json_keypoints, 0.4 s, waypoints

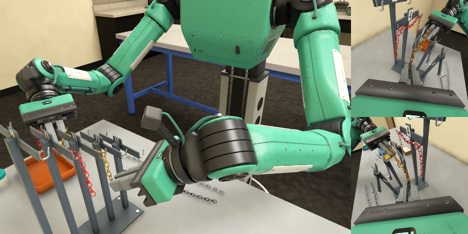R 728 -50 1043, 29 81 -51, 94 -34 0, 7. L 728 136 1045, 30 -80 -51, -94 -35 -1, 7. Base. Camera 932 425 1363, -69 -54 -49, -61 79 -2
{"right": {"points": [693.2, -147.1, 1104.2, 715.4, -45.5, 1042.6, 741.2, -54.9, 1042.6]}, "left": {"points": [691.2, 232.2, 1107.0, 714.7, 131.1, 1045.2, 740.4, 140.7, 1045.5]}, "base": [0.0, 0.0, 0.000]}

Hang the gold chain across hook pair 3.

{"right": {"points": [693.0, -146.6, 1104.1, 704.4, -41.1, 1042.6, 751.8, -58.3, 1042.5]}, "left": {"points": [691.1, 232.7, 1107.9, 705.7, 128.4, 1046.0, 749.0, 144.4, 1046.5]}, "base": [0.1, 0.0, 0.000]}
